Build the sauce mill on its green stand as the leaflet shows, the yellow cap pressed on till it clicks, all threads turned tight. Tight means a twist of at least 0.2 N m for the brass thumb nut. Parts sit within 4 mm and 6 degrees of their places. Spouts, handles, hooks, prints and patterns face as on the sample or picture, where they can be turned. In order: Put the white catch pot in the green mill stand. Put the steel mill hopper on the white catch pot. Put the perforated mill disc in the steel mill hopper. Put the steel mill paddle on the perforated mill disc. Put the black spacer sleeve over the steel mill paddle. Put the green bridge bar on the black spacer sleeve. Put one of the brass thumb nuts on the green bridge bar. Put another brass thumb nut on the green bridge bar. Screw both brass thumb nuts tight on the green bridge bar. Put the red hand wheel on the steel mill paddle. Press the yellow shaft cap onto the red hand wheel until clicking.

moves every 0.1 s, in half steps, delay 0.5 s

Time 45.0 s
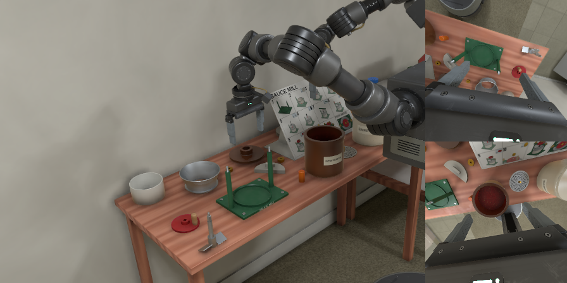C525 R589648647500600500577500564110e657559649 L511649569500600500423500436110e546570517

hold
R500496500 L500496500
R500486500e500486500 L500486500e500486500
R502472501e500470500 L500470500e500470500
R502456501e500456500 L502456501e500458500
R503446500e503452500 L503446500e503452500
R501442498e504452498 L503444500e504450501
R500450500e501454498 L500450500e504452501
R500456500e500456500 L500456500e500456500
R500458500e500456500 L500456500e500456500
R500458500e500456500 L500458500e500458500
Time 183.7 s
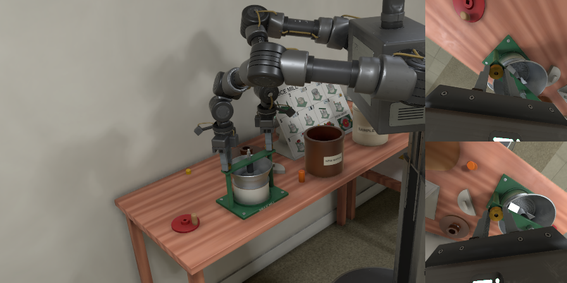C525 R532681609500600500481500402028e529578661 L493681580500600500537500593029e528582536

R499500504500616500500 L502500501500604500500
R499500504501616498500e500510507 L502500501500604500500e499502502
R500500503500614497500 L502500501500602500500e498506496
R500500503500614497500 L502500501502602501500
R502500504498608499510 L503500502500598500510
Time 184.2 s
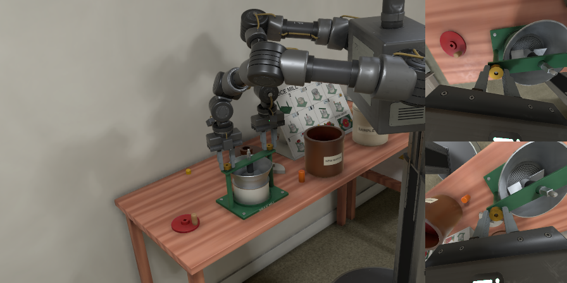C525 R532681609500600499403500474028e529582663 L493681580500600500598500519029e528582537

R502500504498572499509 L503500502500564500508
hold
hold
R501500498500492500500 L498500499502494501500
R500500497500456500500e500490493 L497500498502460501500
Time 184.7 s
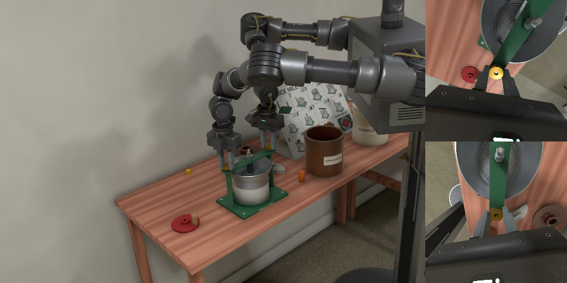C525 R532681609500600500420500560028e529585664 L493682580500600500581500442029e528582537

R500500497500414500500 L498500499500422500500
R500500500500390500500 L500498500500400500500
R502500501502386501500e500486493 L502500501500396500500
R500500503502384501500 L500500500500396500500
R500498500500384500500 L501500498500396500500
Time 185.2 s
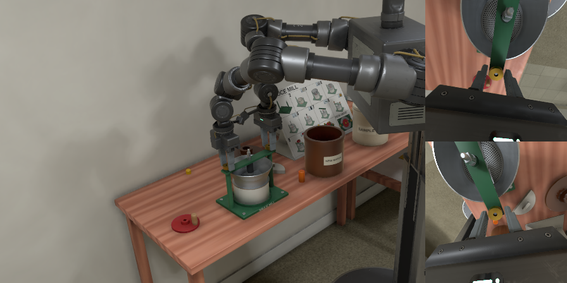C525 R532681610500600499450501587037e529587665 L493682580500600500555500417037e528580538

R501500498500384500500e501486496 L500498497500398500500
R501500498499384502500 L500500500500396500500
R501500498499386502500 L500500500500398500500
R500500500500386500500e502484494 L502502501500396500500e498514499
R500498500500384500500 L502500501500396500500e500502500
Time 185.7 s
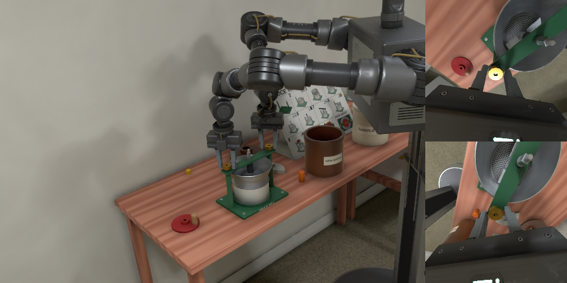C525 R532681610500600500404500527037e529583663 L493682580500600500596500472037e527586535

R500498500500384500500 L502500501500396500500e500500503
R500498500499384502500 L500498500500398500500e500498500
R500500500499384502500 L500500500500396500500e500500500
R502502501500386500500 L500500500500398500500e500500500
R500500500502386501500 L500500500500396500500e500496500
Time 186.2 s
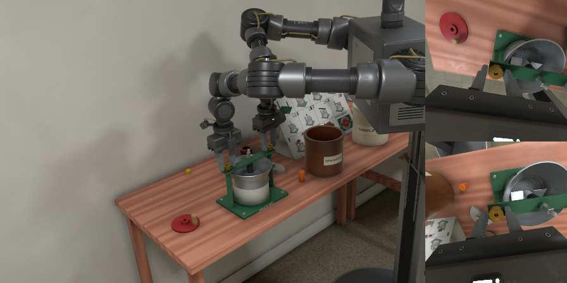C525 R532681610500600499433500426037e529580662 L493682580500600500576500565037e526591533

R500500500499384502500 L501500498500396500500
R501498498499384502500 L501500498500396500500e500500500
R500498500500386500500 L500500500501396498500e500500500
R500500500500386500500 L499498502500398500500e500496503
R500500500500384500500 L502500501500396500500e500496500
